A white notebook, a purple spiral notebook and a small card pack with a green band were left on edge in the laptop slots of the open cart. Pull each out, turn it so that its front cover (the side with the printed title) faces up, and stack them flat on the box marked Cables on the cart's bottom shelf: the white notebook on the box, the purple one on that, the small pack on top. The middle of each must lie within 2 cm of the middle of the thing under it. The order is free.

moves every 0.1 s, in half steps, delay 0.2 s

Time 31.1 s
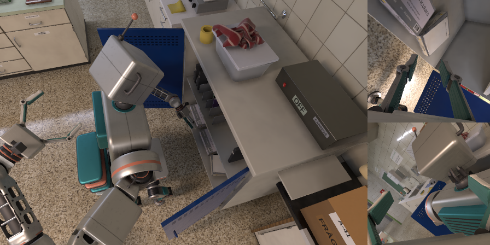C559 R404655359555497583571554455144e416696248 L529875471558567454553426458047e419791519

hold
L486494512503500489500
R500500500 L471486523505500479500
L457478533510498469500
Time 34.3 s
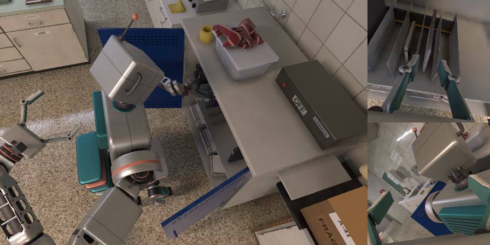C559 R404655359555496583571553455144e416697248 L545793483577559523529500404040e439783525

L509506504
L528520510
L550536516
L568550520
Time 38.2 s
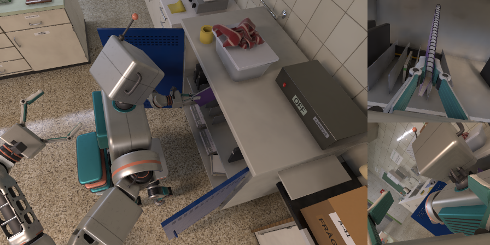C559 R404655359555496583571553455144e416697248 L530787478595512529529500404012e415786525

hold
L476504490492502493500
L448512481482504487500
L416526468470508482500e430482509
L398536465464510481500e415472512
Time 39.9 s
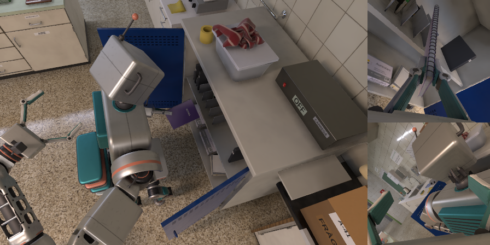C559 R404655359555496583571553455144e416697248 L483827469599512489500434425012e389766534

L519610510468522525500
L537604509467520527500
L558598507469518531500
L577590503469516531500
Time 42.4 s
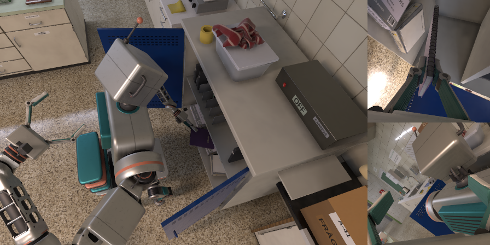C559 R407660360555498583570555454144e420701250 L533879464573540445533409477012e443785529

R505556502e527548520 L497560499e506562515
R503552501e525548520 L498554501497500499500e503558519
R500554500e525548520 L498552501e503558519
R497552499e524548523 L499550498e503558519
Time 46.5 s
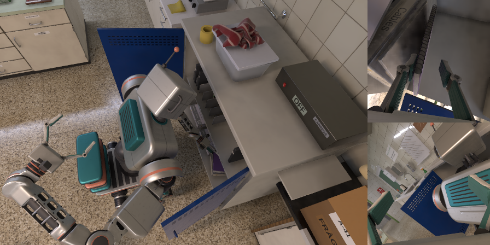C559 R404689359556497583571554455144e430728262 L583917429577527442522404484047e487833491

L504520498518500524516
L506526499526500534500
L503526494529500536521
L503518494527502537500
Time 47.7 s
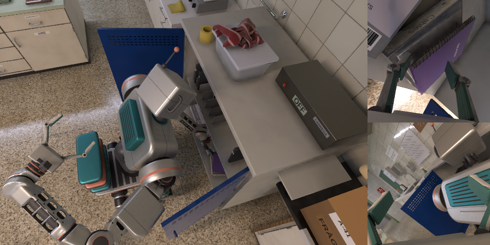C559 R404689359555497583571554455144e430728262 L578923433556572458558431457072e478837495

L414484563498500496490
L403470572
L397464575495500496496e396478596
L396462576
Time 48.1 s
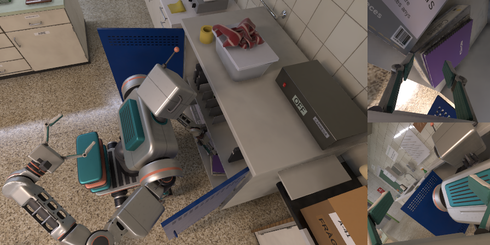C559 R404689359555497583571554455144e430728262 L566921442556571458557430457061e463837506

L396464576495502496495
L396462576
L396462576495502496496
L396462576e411434579
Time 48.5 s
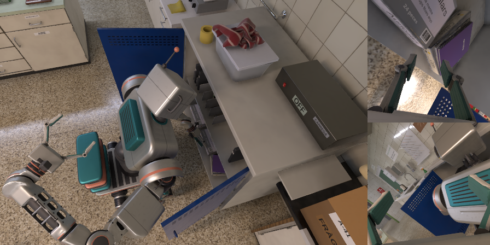C559 R404689359555497583571554455144e430728262 L546914457558569457555428458049e446832521

L396462576495500496500e418426575
L418470559
L451482536
hold
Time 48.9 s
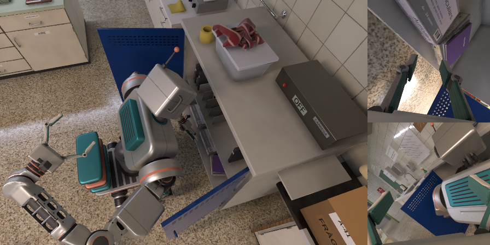C559 R404689359556497583571554455144e430728262 L532909468559568456554426459048e431820534

hold
hold
hold
R495498498 L505492502e491502491
R488490495501500497500e487496493 L511472503501500497500e471502473
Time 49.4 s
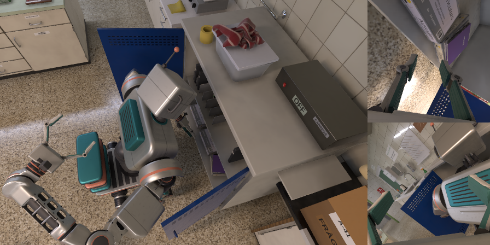C559 R404689359556497583571554455144e430728262 L529908469559567455554426460048e430818535

R483474494502500495500e478484485 L516448505502500495500e456498453
R483454494e472470481 L514430504e448490442
R489440497501500497500e472456479 L508426502501500497500e449482441
R497438499e475450480 L500436500e458476445
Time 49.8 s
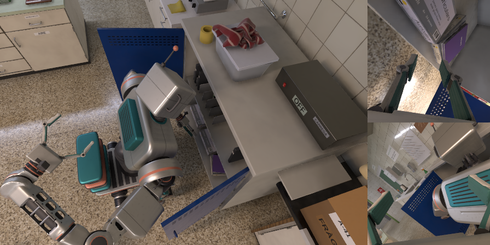C559 R402687359555495583572552455144e427726260 L532902470561566456552425459048e424818530

R503440501e479448478 L496446500e467472452
R507440501e482446476 L492454498e473470455
R514444504499500503500e484446475 L486464496499500503500e475470454
R517454506498500505500e487448473 L483480494498500505500e479474454
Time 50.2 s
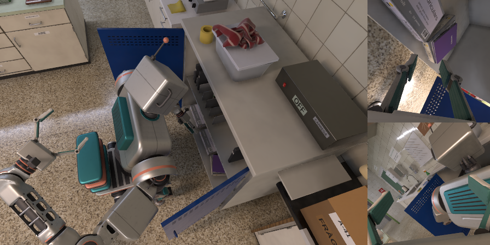C559 R401675358555494583573552455144e423717256 L532889470561565456551424459048e418813521

R519470506 L483498494498500505500e483488461
Le491498475
hold
hold
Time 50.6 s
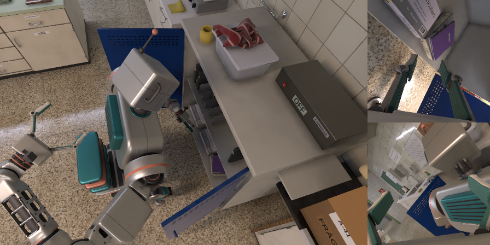C559 R404669359555497583571554455144e422710253 L529888469559567455553425460048e415810515

L503494501
hold
L501498502
L497488515503500494500
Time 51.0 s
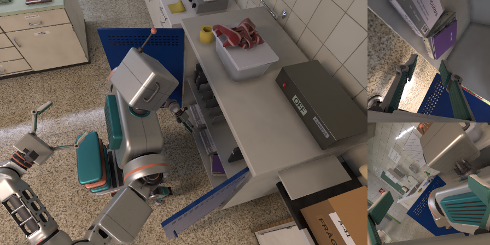C559 R404669359555496583571553455144e422710253 L529888469559567455553426460048e414810514

R498500501 L492472536507502484497
L483456560513502474500
L473446576518502467495
L464446579521502463500
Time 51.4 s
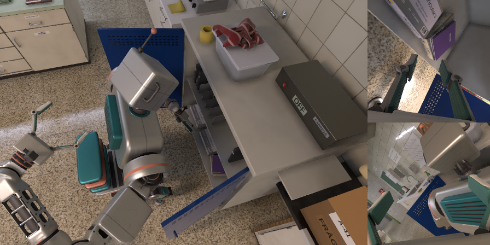C559 R404669359555496583571553455144e422711253 L528885473562565456550424458047e411808517

L458450578524500461500
L456462565525498466500
L457474551524494473500e447456520
L461482537522492479500e446478493
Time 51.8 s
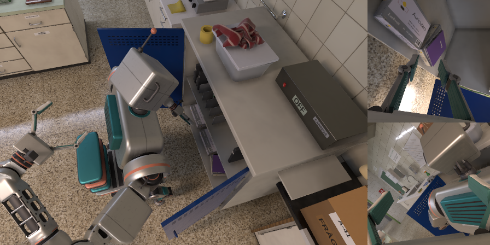C559 R404669360555496583571553455144e422710253 L521876487576555465531422446043e400798524

L459486529523492480495e450478491
L453490526531488481500e457474501
L447494520536486482493
L447496511539482488500
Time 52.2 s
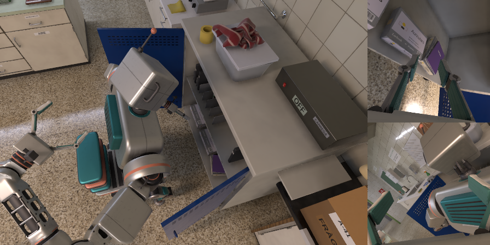C559 R404669359555496583571553455144e422710253 L514873493584549476525427436039e391793525

L454492500540482494497
L467488493542482502500
L485476490542484506497
L501462490543486511500
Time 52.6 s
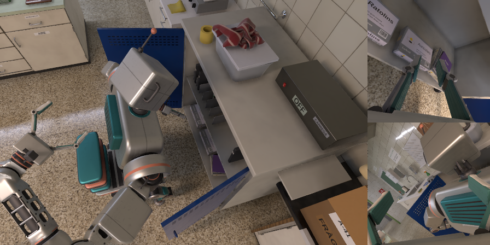C559 R404669359555496583571553455144e422711253 L507872494588548493527440425033e387790525

L523440492542490514500
L544420496541494516500
L558404502536498516500
L567396506530500518500
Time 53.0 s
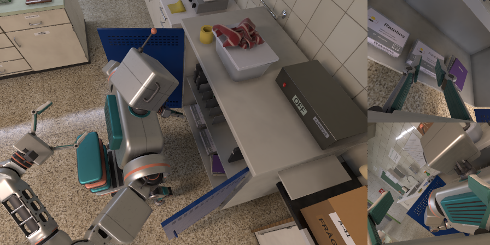C559 R404669359555496583571553455144e422711253 L509863493584553514537464414030e391792526

L570394512524504514497
L572394515520506512497
L574394519519506510500
L575394520516506509500
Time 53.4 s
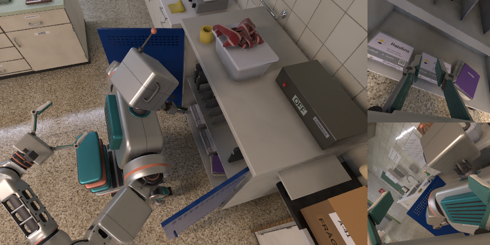C559 R404669359555496583571553455144e422711253 L519847494580557522539480410027e401794529

L575394520516508507500
L574394523512508505500
L574396526512508505500
L574396527511508503500
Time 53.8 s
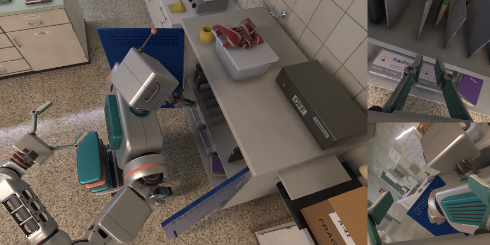C559 R404669359555496583571553455144e422711253 L531829497578558524535492407027e415795532

L571402525509508504500
L561414524508508502500
L545434516505506502500
L526462511
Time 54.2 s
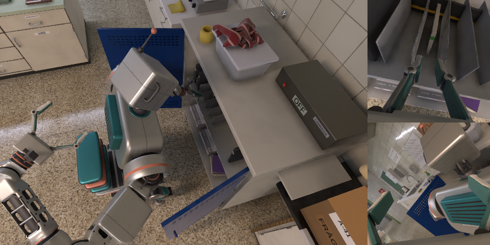C559 R404669359555496583571553455144e422711253 L545810502577559524531499405027e429793535

hold
hold
hold
L516514505
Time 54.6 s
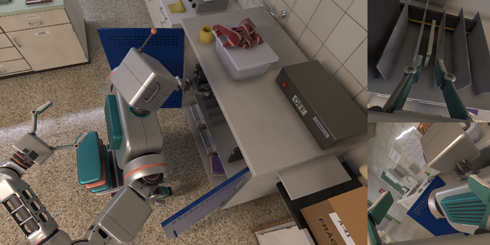C559 R404669359555496583571553455144e422711253 L548806503577559524529500404027e433791536

L533528509
L552542515
L560546517
L560546517
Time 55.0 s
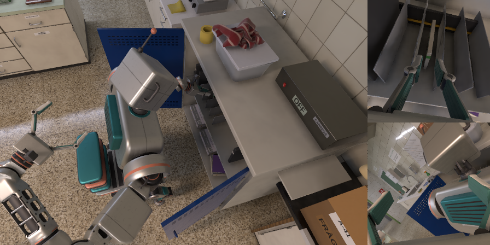C559 R404669359555496583571553455144e422711253 L554810505577559524529500404027e435792535

L556544515
L553538517
L547536515
L541530512
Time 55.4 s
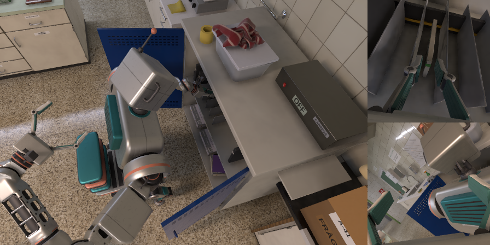C559 R404669359555496583571553455144e422711253 L563817507577559524529500404027e440795533

L533526509
L521516505
L509508504
hold
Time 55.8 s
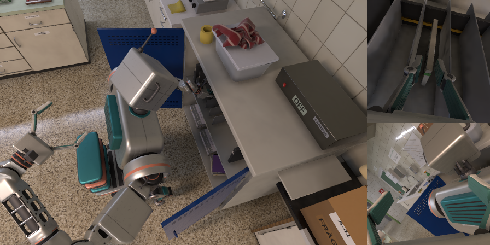C559 R404669359555496583571553455144e422711253 L569822509577559524529500404027e443796531

L500500500500500500480
L500500500
hold
hold
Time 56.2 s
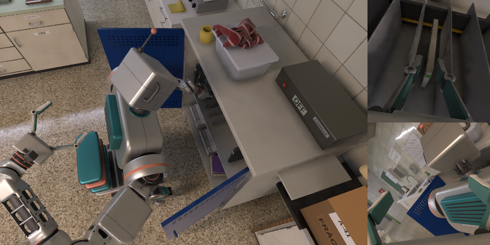C559 R404669359555496583571553455144e422711253 L569822510577559524529500404014e443796531

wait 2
L491490496499500498496
L478480494500502496500
L461466487503502489500
L446458484506500483500
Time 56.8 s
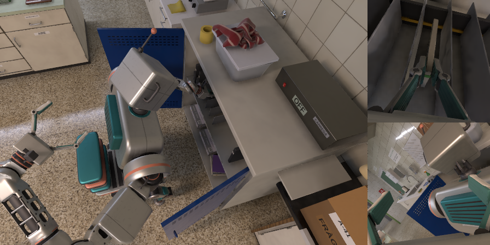C559 R404669359555496583571553455144e422711253 L568821509578558524529500404011e442796531

L437454480508500473500e422504504
L430452481509500467500
L427452479511500462500
L427452479513500461500
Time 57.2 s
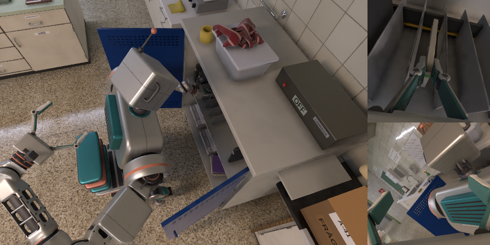C559 R404669359555496583571553455144e422710253 L559814507584549525529500404011e431796533

L427452476513500461500
L430452477511500462500
L436458478510500465500
L446464484509500470500
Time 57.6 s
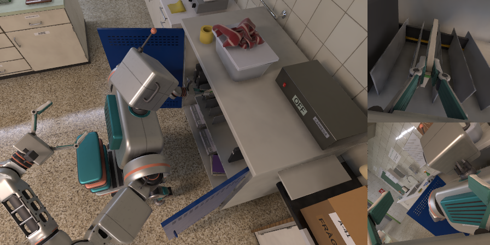C559 R404669359555496583571553455144e422710253 L547806503592527527529500404011e415795532

L465478490507500480500
hold
hold
hold
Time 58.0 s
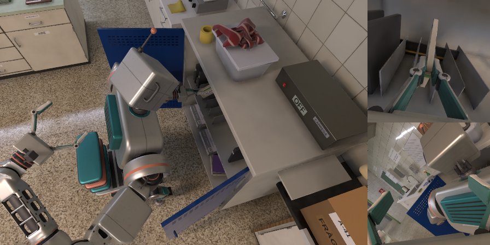C559 R404669359555496583571553455144e422710253 L538801500595511528528500404011e407795530

hold
L478498489493502495500
L453498478486506487500
L423504465477510479500
